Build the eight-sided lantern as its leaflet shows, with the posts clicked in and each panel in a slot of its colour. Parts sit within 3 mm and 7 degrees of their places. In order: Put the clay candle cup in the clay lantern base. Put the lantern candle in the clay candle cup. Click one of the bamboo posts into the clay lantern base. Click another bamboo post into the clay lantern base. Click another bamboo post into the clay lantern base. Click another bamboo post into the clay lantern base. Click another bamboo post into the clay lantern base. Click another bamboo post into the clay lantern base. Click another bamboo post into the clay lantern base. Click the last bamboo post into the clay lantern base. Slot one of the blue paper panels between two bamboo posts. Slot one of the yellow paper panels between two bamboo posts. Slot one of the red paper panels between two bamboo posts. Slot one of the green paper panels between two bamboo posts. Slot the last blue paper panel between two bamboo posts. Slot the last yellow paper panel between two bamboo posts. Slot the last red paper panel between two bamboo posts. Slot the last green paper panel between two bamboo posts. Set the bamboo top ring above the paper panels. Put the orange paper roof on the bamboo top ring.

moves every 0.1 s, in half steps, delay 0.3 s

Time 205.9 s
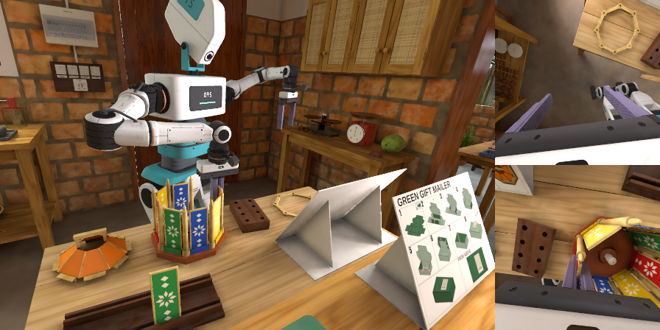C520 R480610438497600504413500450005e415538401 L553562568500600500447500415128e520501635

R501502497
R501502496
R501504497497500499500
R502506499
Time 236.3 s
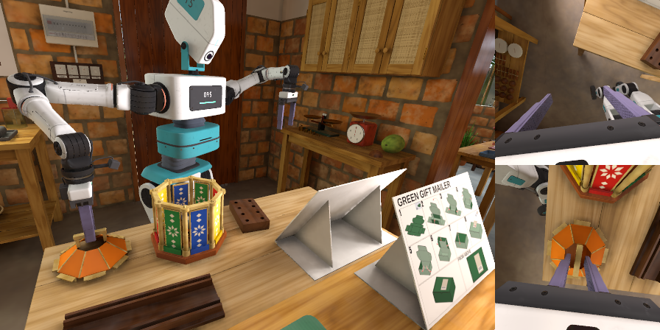C520 R396615398500600500551500414014e340521441 L553562568500600500447500415128e520501635

hold
R500478500e496502508
R500454500e492502515
R500430500e490498520
R500412500e490496520
R500402500e492496515
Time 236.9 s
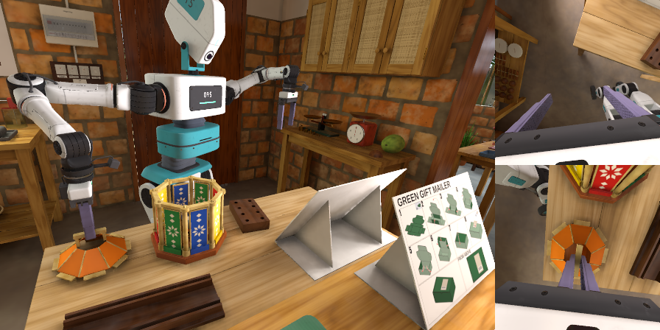C520 R396610398500600500551499414013e339521443 L553562568500600500447500415128e520501635

R500398500e496496508
R501396502e503494497
R505398503e506498487
R522408508e512480479
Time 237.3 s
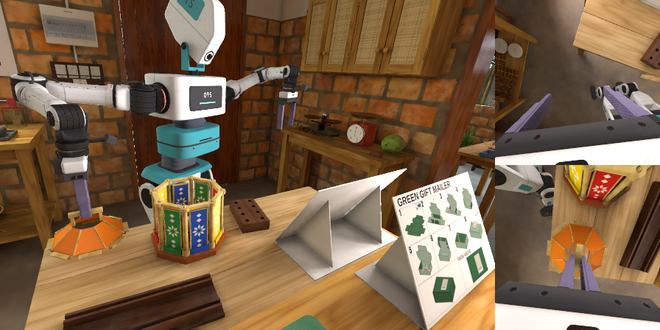C520 R395589398501600499551499414013e337520446 L553562568500600500447500415128e520501635

R542422518e517456475
R565442529e524458465
R584460535e534468451
R593478538e543478439
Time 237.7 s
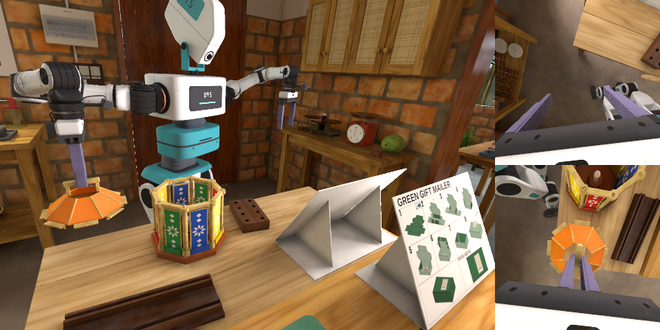C520 R400568400500600499551499414013e339515443 L553562568500600500447500415128e520501635

R596488541
R596492541
R594494540
R579496533
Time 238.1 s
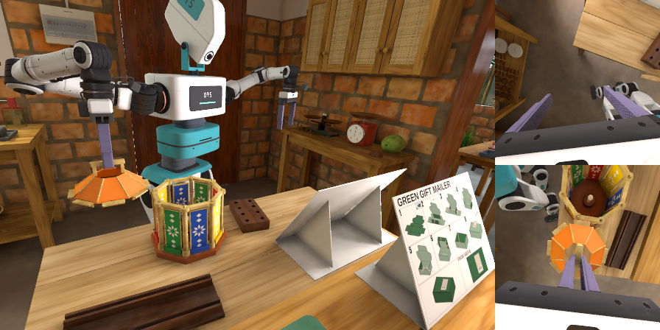C520 R417562407500600499551500414013e349511429 L553562568500600500447500415128e520501635

R561498526
R554498522501502497500
R561498526e584538455 Le500502500
R576500531500500500500e601518455
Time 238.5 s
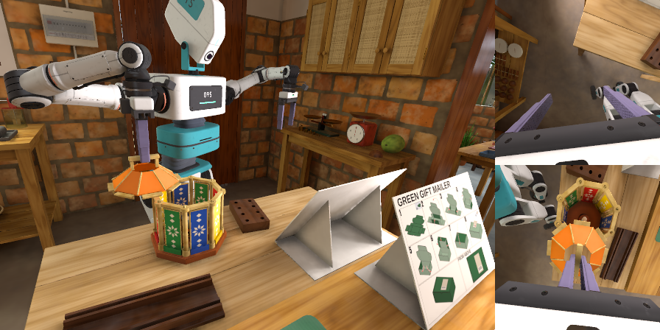C520 R436561415500600500551500414013e367522411 L553562568500600500447500415128e520501635

R584500535e605502461
R570508531e576492476
R547512520e541490490 Le498500501
R525516511e516496497
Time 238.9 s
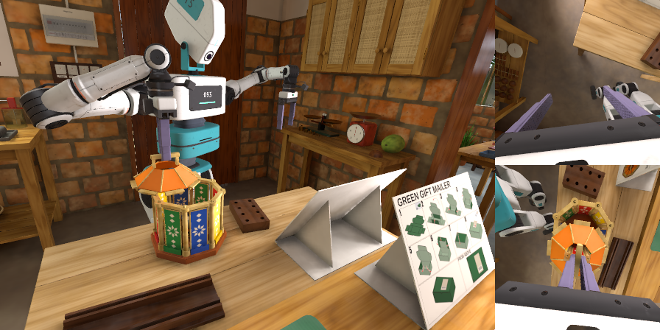C520 R453561423500600500550500414013e389527402 L553562568500600500447500415128e520501635

R510514505
R503508501
hold
hold
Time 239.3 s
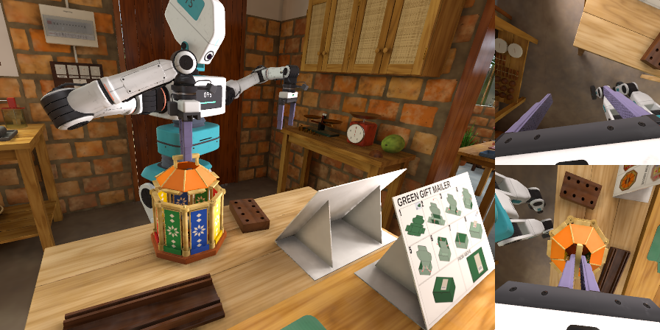C520 R459564426500600500550500414013e395526401 L553562568500600500447500415128e520501635

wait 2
R500500500
hold
R502502499499500503500
R502506499
R500508500
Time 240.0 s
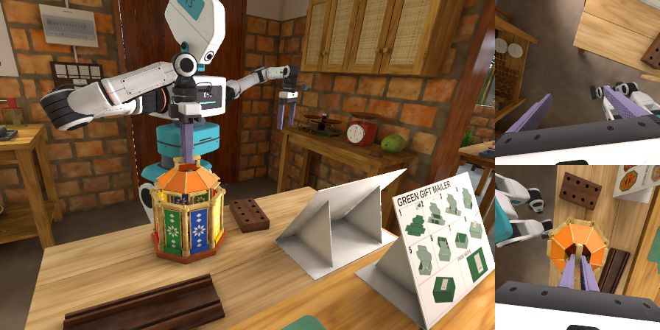C520 R460564426501600500550500414013e394526401 L553562568500600500447500415128e520501635

R498510501
R500510500
R500510500
R500510500
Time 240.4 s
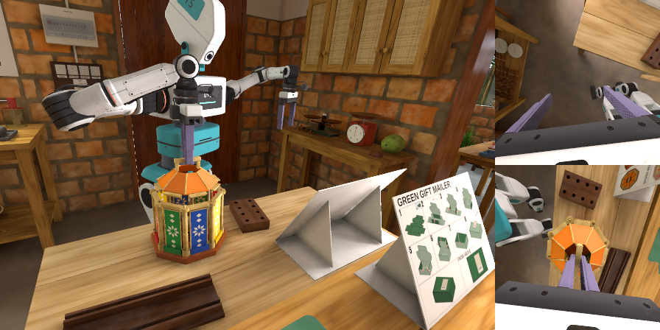C520 R460566426500600499550500414013e395527401 L553562568500600500447500415128e520501635

R500510500
R500508500
R500508500
R500510500
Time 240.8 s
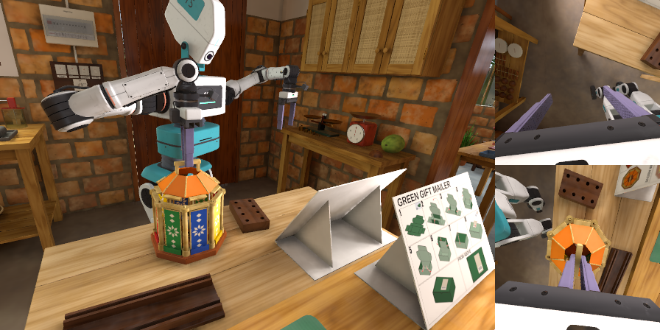C520 R460568426500600499550500414013e394527401 L553562568500600500447500415128e520501635

R500510500
R500510500
R500510500
R500508500
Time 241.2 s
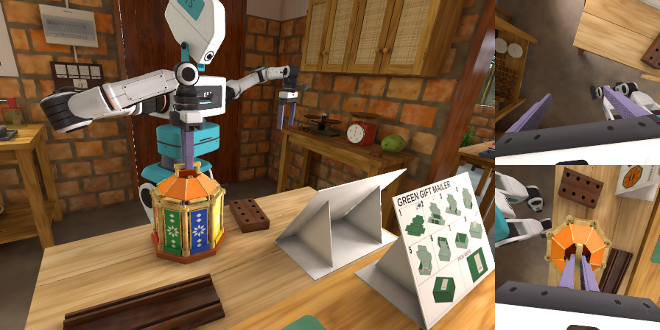C520 R460570426500600499550500414013e393528401 L553562568500600500447500415128e520501635

hold
hold
R500502500500500500523
hold
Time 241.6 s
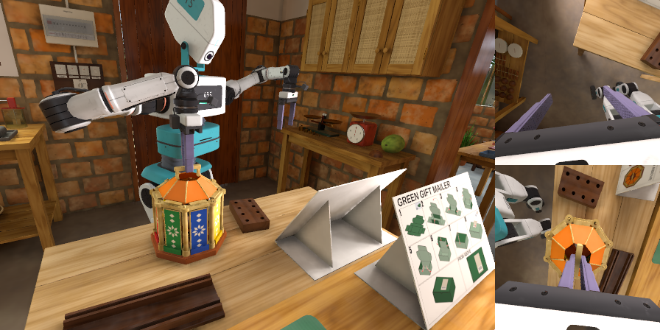C520 R460572426500600500550500414013e392528401 L553562568500600500447500415128e520501635

hold
hold
hold
hold
hold
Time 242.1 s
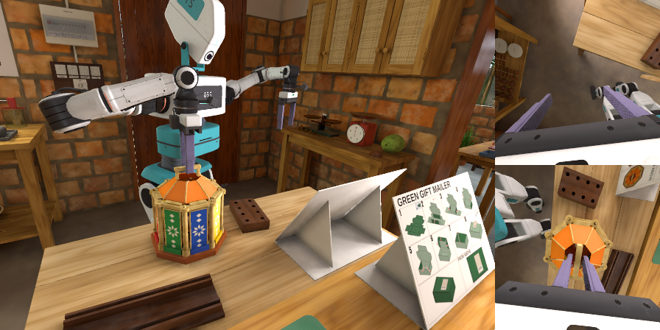C520 R460572426500600500550500414036e392528401 L553562568500600500447500415128e520501635

hold
R501480502
R502458506
R511450520e536480494 Le500500500
R519452538e551468494 Le500500500
R530464564e562454496
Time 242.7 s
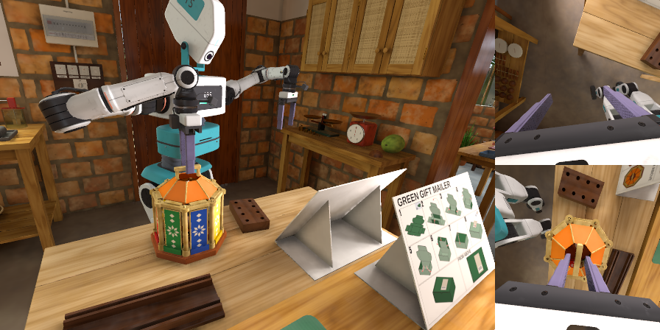C520 R460567426501600500550499414036e394527401 L553562568500600500447500415128e520501635

R541480583e574446500
R543496591e580446507
R543504591e584456512
R543508591
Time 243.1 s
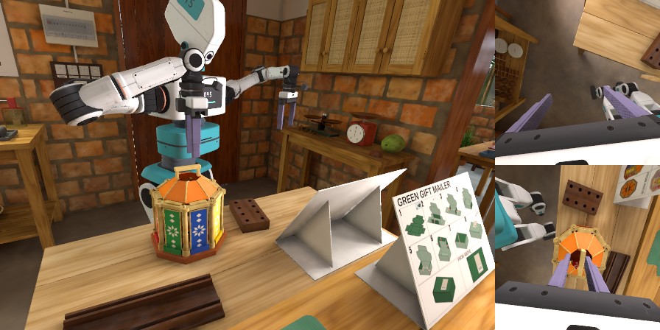C520 R465560437500600499550499414036e408518400 L553562568500600500447500415128e520501635

R545510590502500499500
R543508585
R536506575
R524506553
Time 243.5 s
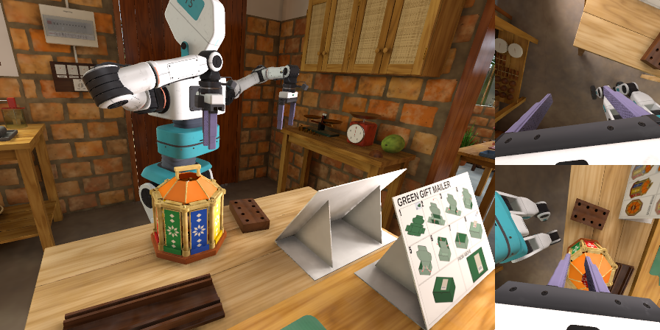C520 R476561460500600499550499414036e429510404 L553562568500600500447500415128e520501635

R515504531
R507502515
hold
hold
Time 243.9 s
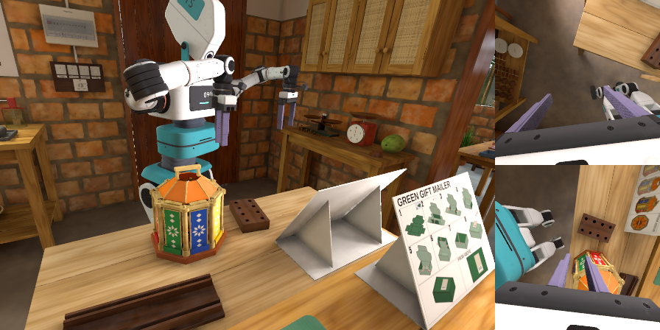C520 R481562472500600499550499413036e442508410 L553562568500600500447500415128e520501635

hold
hold
hold
hold
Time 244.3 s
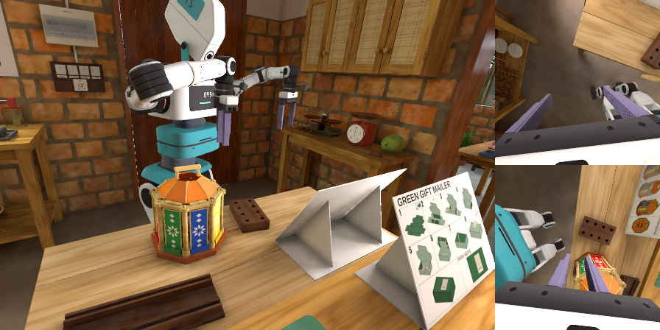C520 R482562473500600499550500414036e442508410 L553562568500600500447500415128e520501635

hold
hold
hold
hold
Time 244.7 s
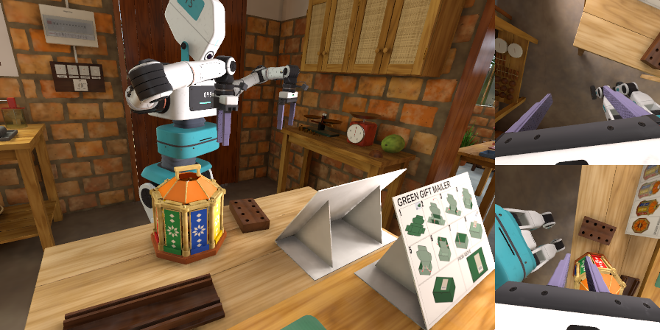C520 R482562473500600500550500414036e442508410 L553562568500600500447500415128e520501635

hold
hold
hold
hold
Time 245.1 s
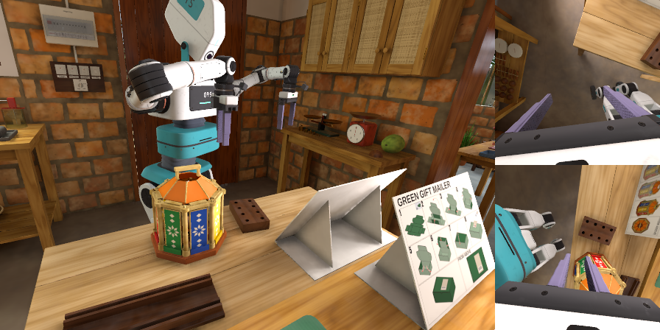C520 R482562473500600500550500414036e442508410 L553562568500600500447500415128e520501635

done
